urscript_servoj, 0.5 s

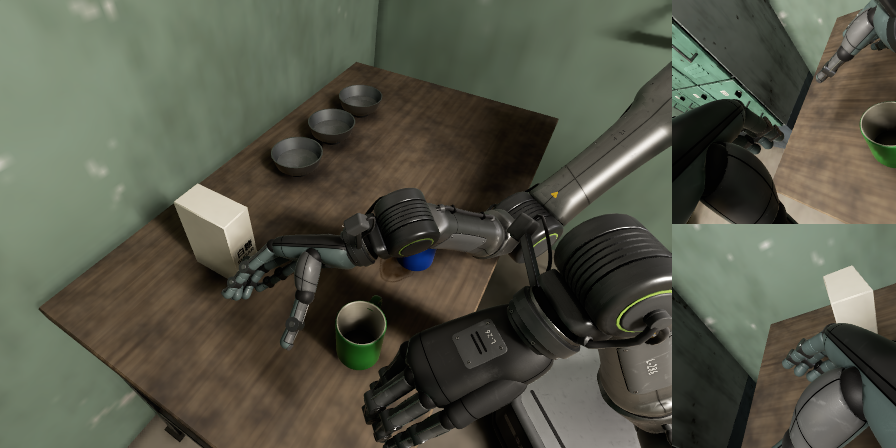R joints 45 -1 82 -15 -66 92, 894 -125 144, 66 51 -55, 56 -82 -9, 108, tips 18 -7 148, 25 118 149, 5 119 149, -15 119 145, -32 116 126. L joints 51 -11 100 -15 -112 11, 707 46 180, 0 0 -100, -100 0 0, 114, tips 18 13 147, 25 -124 148, 5 -124 149, -15 -125 145, -33 -123 122. Torso joints 615. Camera 858 195 657, -16 -66 -73, -97 23 0
servoj([0.7775, -0.0113, 1.4323, -0.2649, -1.1586, 1.5982]) # right
rq_move(14) # right
set_thumb([0.018, -0.007, 0.148]) # right
set_index([0.025, 0.118, 0.149]) # right
set_middle([0.005, 0.119, 0.149]) # right
set_ring([-0.015, 0.119, 0.145]) # right
set_little([-0.032, 0.116, 0.126]) # right
servoj([0.8946, -0.1955, 1.7445, -0.2674, -1.9549, 0.1910]) # left
rq_move(0) # left
set_thumb([0.018, 0.013, 0.147]) # left
set_index([0.025, -0.124, 0.148]) # left
set_middle([0.005, -0.124, 0.149]) # left
set_ring([-0.015, -0.125, 0.145]) # left
set_little([-0.033, -0.123, 0.122]) # left
set_torso([0.615])

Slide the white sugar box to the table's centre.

servoj([0.9488, -0.0263, 0.9422, -0.5949, -0.9418, 2.2682]) # right
rq_move(13) # right
set_little([-0.033, 0.119, 0.125]) # right
servoj([0.8947, -0.1951, 1.7449, -0.2665, -1.9559, 0.1913]) # left
